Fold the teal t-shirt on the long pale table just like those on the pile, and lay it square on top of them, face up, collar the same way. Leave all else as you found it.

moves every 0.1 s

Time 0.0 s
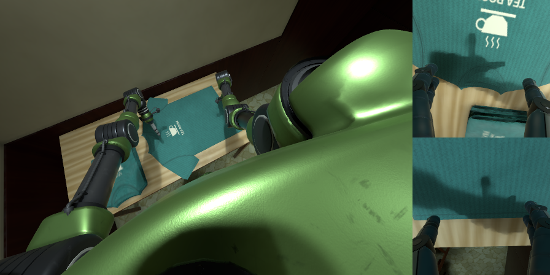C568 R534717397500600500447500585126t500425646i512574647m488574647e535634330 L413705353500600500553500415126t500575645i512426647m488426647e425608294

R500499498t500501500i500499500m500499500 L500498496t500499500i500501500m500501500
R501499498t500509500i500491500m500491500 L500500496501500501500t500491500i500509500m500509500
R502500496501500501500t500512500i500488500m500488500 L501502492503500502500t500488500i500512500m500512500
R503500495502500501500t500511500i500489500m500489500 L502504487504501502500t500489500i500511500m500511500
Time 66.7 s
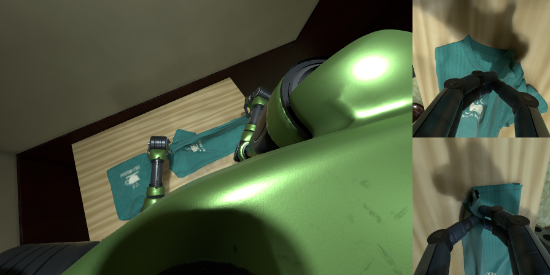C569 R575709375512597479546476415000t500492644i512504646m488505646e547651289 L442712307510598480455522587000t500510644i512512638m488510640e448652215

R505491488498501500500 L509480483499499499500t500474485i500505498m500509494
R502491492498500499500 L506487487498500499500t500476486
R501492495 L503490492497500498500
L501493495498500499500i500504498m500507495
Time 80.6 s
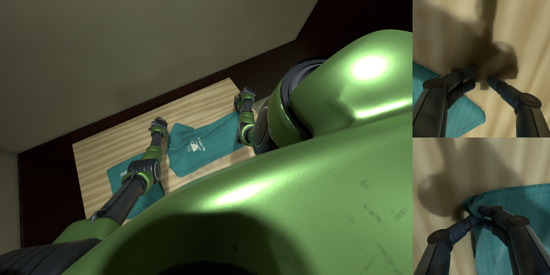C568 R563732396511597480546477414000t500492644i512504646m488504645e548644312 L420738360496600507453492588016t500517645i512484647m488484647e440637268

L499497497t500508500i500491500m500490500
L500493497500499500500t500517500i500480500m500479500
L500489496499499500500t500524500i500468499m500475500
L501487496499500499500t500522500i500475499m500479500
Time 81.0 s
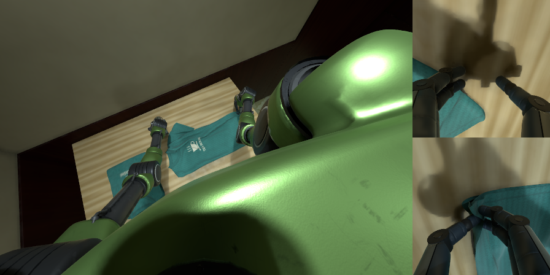C568 R563732396511597480546477414000t500492644i512504646m488504645e548644311 L420735359496600507452492588055t500535646i512462647m488464647e441639265

L501487494498500499500i500487500
L501487494i500497500
L502487492498500499500
L503487489i500501500
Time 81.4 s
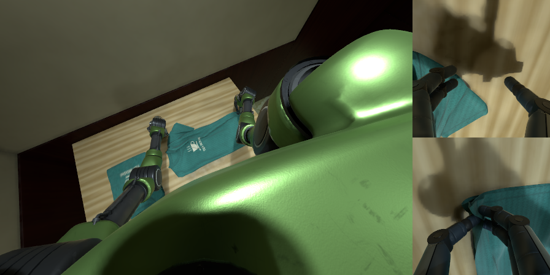C568 R563732396511597480546477414000t500492644i512504646m488504645e548645312 L421731358497600505452495588073t500545646i512455647m488456647e441641261

L503486486498500499500
L504486481498500499500
L505486478498500499500
L506486476498500499500
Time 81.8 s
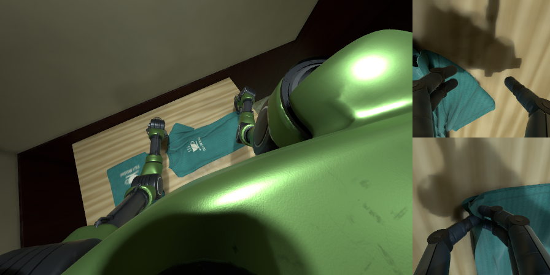C568 R563732396511597480546477414000t500492644i512504646m488504645e548645312 L422727351498600503452497588073t500545646i512455647m488456647e442645254

L506487475
L506488475499500499500
L506490475499500499500
L506492476
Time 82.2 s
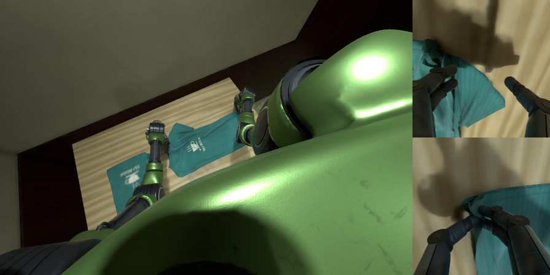C568 R563732396511597480546477414000t500492644i512504646m488504645e548644312 L425723343499600501452498588073t500545646i512455647m488456647e444648244

L506494478499500499500
L506494479
L506495480499500499500
L506496480
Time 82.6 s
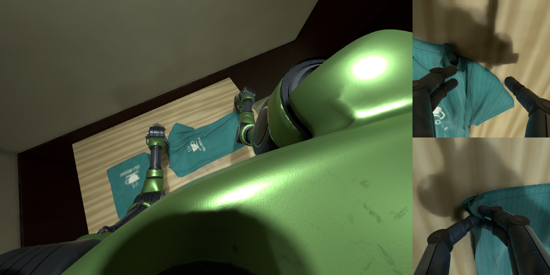C568 R563732396511597480546477414000t500492644i512504646m488504645e548644312 L427721336500600501452500588073t500545646i512455647m488456647e445650236

L506496481499500500500
L506496481
L506497481
L506497481
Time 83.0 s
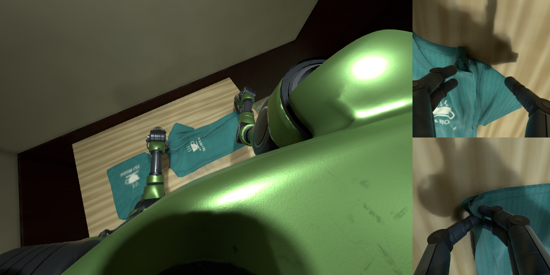C568 R563732396511597480546477414000t500492644i512504646m488504645e548644312 L429720330500600500452500588073t500545646i512455647m488456647e446651230

L506498481
L505498482
L504499487
L502499493
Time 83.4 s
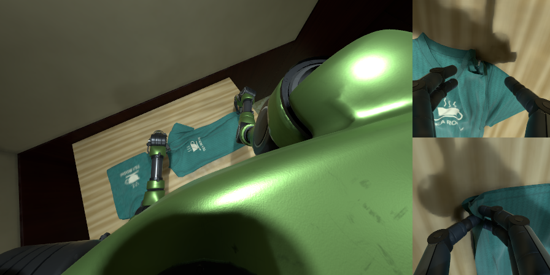C568 R563732396511597480546477414000t500492644i512504646m488504645e548644312 L431719325500600500452500588073t500545646i512455647m488456647e446652225

hold
hold
hold
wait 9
L502503500500502500500t500496500i500504500m500504500
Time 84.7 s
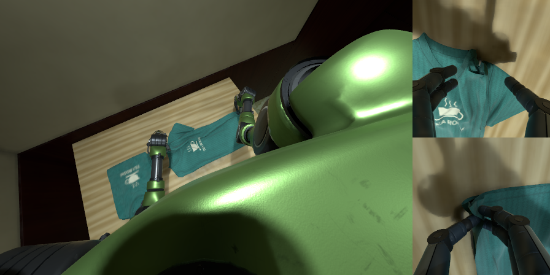C568 R563732396511597480546477414000t500492644i512504646m488504645e548644312 L431719325500600500452500588073t500545646i512455647m488456647e446652224

L504505501500504500500i500503500m500503500
L505508501500505500500t500486498i500511499m500511499
L505508501500506500500t500497500i500503500m500502500
L505509501500506499500t500501500i500501500
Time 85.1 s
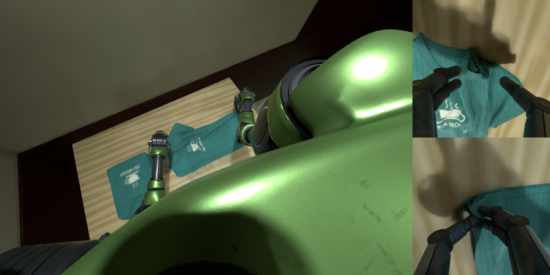C568 R563732396511597480546477414000t500492644i512504646m488504645e548644312 L432722326500600499457501590056t500536645i512462646m488463646e446652225

L504509502500506499500
L503510501500505499500i500498500
L503510501500504500500
L503511501500504500500
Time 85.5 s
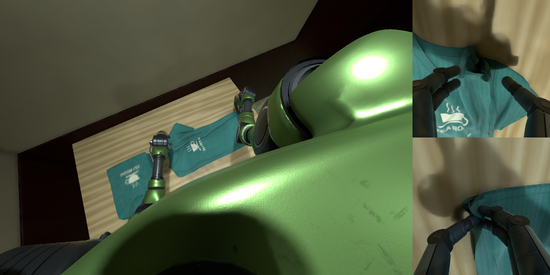C568 R563732396511597480546477414000t500492644i512504646m488504645e548644312 L434725326501600499463501593064t500541645i512460646m488460647e446652226

L503511501499504500500
L502511501499504499500
L502512500500504499500
L502513499500504499500
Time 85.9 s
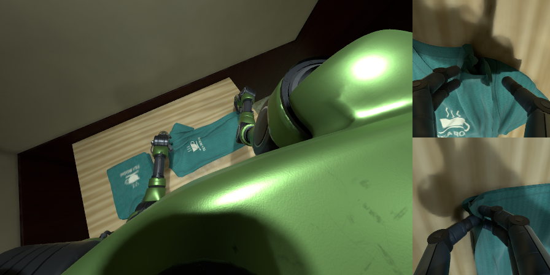C568 R563732396511597480546477414000t500492644i512504646m488504645e548644312 L435729327501600498467502594064t500541645i512460646m488460647e446651228

L501513500500504500500
L501514500
L501513500500503499500
L501509499
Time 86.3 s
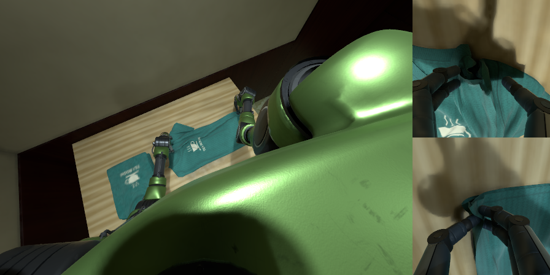C568 R563732396511597480546477414000t500492644i512504646m488504645e548644312 L435734328501600497471503596064t500541645i512460646m488460647e446651230

hold
L499501499500500500500
hold
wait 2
L500501498
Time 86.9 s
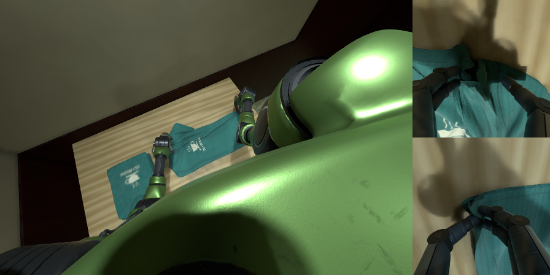C568 R563732396511597480546477414000t500492644i512504646m488504645e548644312 L435736328502600497472503596064t500541645i512460646m488460647e446651231

L500502498
L500503498
L500503499
L500503499
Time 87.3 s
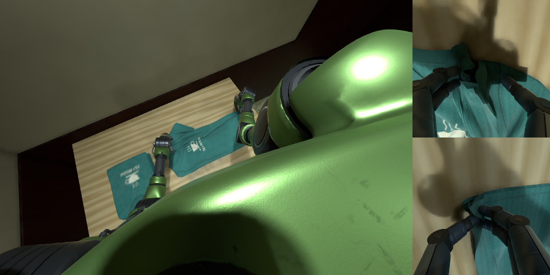C568 R563732396511597480546477414000t500492644i512504646m488505645e548644312 L435737327502600497472503596064t500541645i512460646m488460647e446651231

L500502499
L500502499
L500503499
Lm500499500
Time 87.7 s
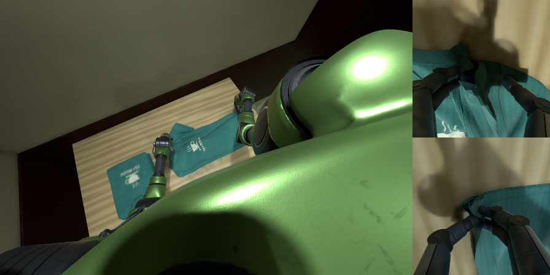C568 R563732396511597480546477414000t500492644i512504646m488505645e548644312 L435737328502600497472503596064t500541645i512460646m488460647e446651231

L500503498
L500504498
Lt500501501
L500504498t500502501
L500505498
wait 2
Lt500503501i500501501
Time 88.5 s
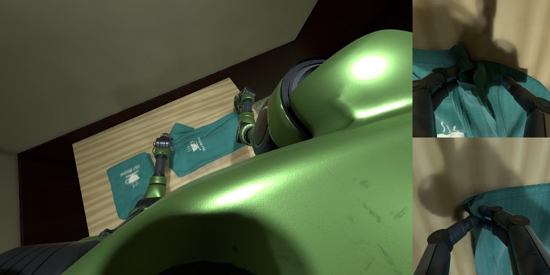C568 R563732397511597480546478414000t500492644i512504646m488504645e548644313 L435738328501600498472502596064t500540646i512459647m488459647e446651232

hold
Lt500504501
L500505497t500504500i500502500
Lm500501500
Lt500504500
Lt500504500
hold
hold
hold
hold
hold
hold
Lt500503501
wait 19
Lt500508500i500497500m500495500
L499505499500500500500t500518499i500487500m500485500
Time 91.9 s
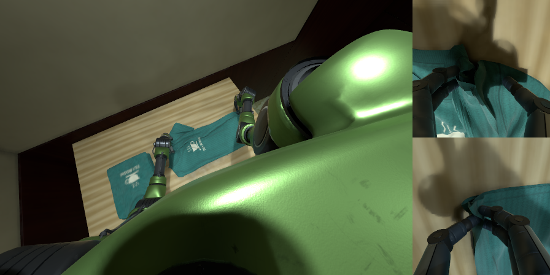C568 R563732397511597480546478414000t500492644i512504646m488505645e548644313 L435738328501600498472502596068t500543645i512459647m488458647e446651232

L499504501501500500500t500529498i500475499m500474499
L499504501t500537495i500469498m500466497
L499504501t500532494i500468496m500465494
L498504501t500521495i500473494m500472493
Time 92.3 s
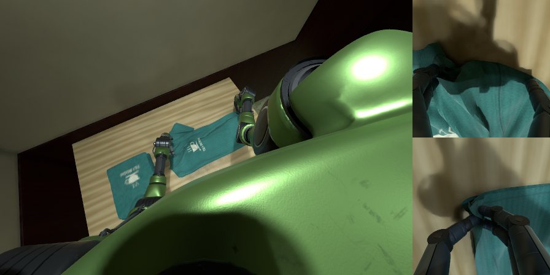C568 R563732396511597480546477414000t500492644i512504646m488505645e548644312 L435738329501600498472502596126t500582641i512425645m488421644e446651232

L498503502t500508498i500482495
L498502503t500498502i500492498m500495498
L499502503t500488506i500510505m500512506
L499503503t500483508i500519508m500519509
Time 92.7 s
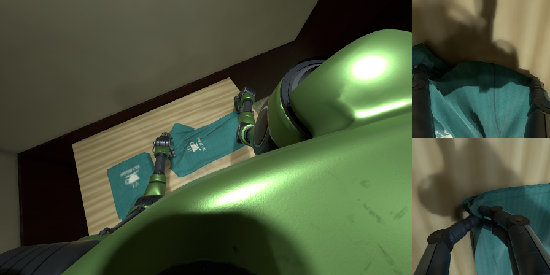C568 R563731396511597480546477414000t500492644i512504646m488505645e548645312 L435739331501600499472501596126t500583642i512416643m488416643e446651234

L499504502t500480508i500521508m500521508
L499506501t500482507i500518506m500516506
L498507501m500513504
L498507501
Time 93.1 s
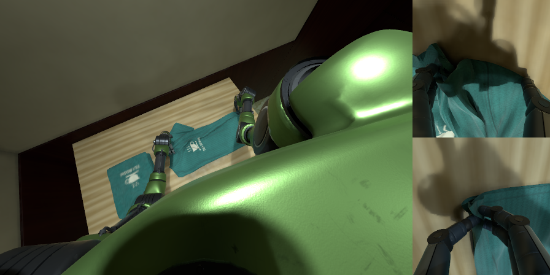C568 R563732397511597480546478414000t500492644i512504646m488505645e548644313 L434738333501600500472500596126t500572647i512428647m488428648e445650236

L498506500t500490503
L499506500
L499506500t500494502m500505502
L499505500t500495501
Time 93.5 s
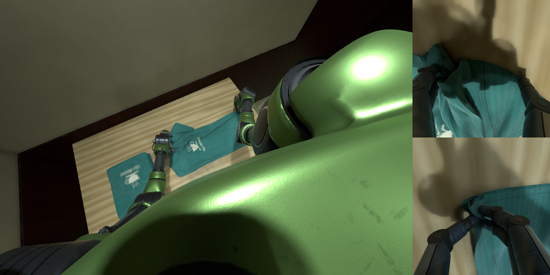C568 R563732397511597480546477414000t500492644i512504646m488505645e548644313 L434738334501600500472500596120t500567648i512430648m488430648e445650237

L498505500t500497501i500505501m500504501
L498505501t500499500i500503501m500503501
L498505502m500502500
L498504502t500502499i500501500m500501500
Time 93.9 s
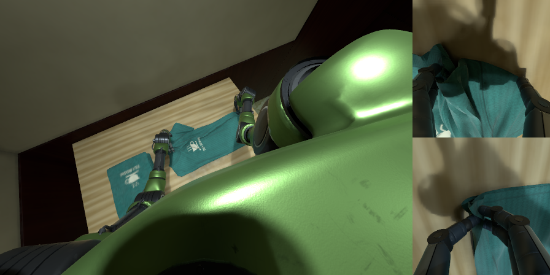C568 R563732397511597480546478414000t500492644i512504646m488505645e548644313 L433738335501600500472500596119t500566648i512431648m488430648e445650238

L498504502t500503499i500501500m500501500
Lt500504499m500500499
Lt500503499i500501500
L500504499t500503499i500501500m500500499
Li500501500
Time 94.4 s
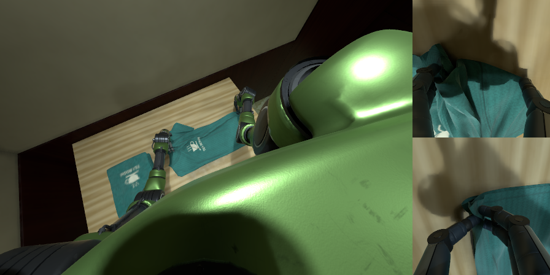C568 R563731397511597480546478414000t500492644i512504646m488505645e548644312 L433738336501600500472500596124t500570647i512429647m488429646e445650239

Lt500502499
Li500501500
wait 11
L500497498499500500500
L500491498498500501500
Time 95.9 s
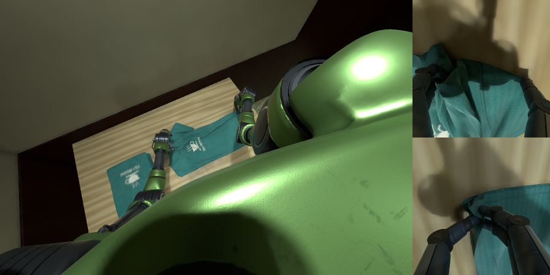C568 R563732396511597480546477414000t500492644i512504646m488505645e548644312 L433737335501600499472501596125t500571646i512430647m488429646e445650239

L500486499
L500484500
L500486500t500502499i500498500m500498500
L500488500
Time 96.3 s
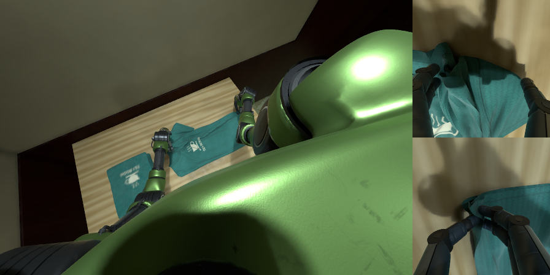C568 R563732396511597480546477414000t500492644i512504646m488505645e548645312 L433733335500600498472502596126t500572646i512429647m488428646e445650237

Li500498500
Lt500501500
L500499499
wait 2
L500498500t500492500i500508500m500509500
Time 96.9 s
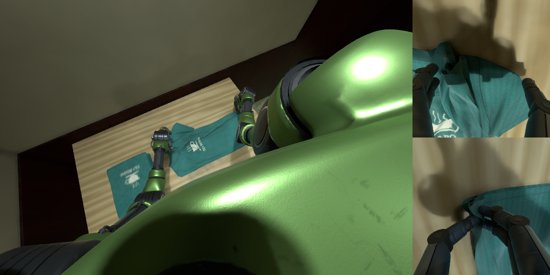C568 R563732396511597480546477414000t500492644i512504646m488505645e548644312 L433731336500600498472502596126t500574646i512427647m488427646e445650237

L500496501t500488500i500512500m500513500
L500495502500501500500t500489500i500512500m500512500
L501495503t500489500i500511500m500512500
L501496503t500489500i500511500m500512500
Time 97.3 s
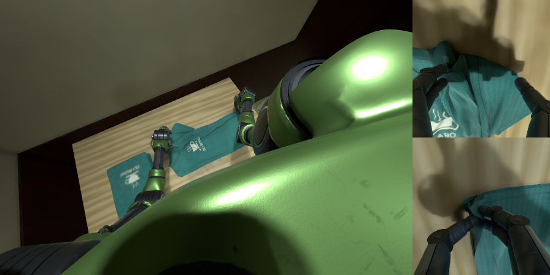C568 R563732396511597480546477414000t500492644i512504646m488505645e548644312 L433730337500600498473502596103t500561646i512441647m488441647e445650238

L501496504t500489500i500511500m500512500
L501496504t500489500i500511500m500512500
L500496505501501500500t500489500i500511500m500512500
L500497505t500489500i500512500m500512500
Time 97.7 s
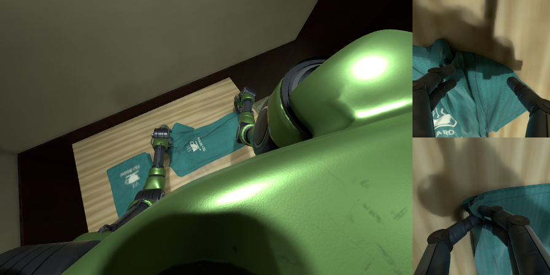C568 R563732396511597480546477414000t500492644i512504646m488505645e548644312 L434729339500600498473502596076t500548646i512454647m488455647e445649239

L500498505t500489500i500512500m500512500
L501498504500501499500t500489500i500512500m500512500
L501498504t500489500i500506500m500505500
L501499504t500495500i500505500m500505500
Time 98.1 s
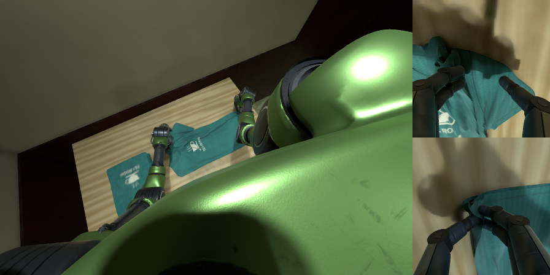C568 R563732396511597480546477414000t500492644i512504646m488505645e548644312 L434729340501600498474502597050t500535646i512467647m488468647e445649241

L500500504i500501500m500501500
L500502503500501500500t500494498i500506499m500506499
L500502503t500498500i500503500m500502500
L500503503t500493498i500505499m500504499
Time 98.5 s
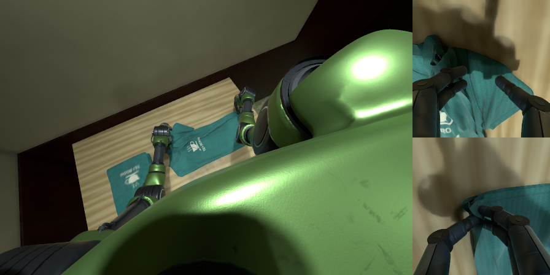C568 R563732396511597480546477414000t500492644i512504646m488505645e548644312 L434729342501600498475502597041t500529645i512471646m488472646e445648243

L500503503t500501500i500501500m500499500
L500504503t500501500i500499500
L500504502500501500500
L500505501
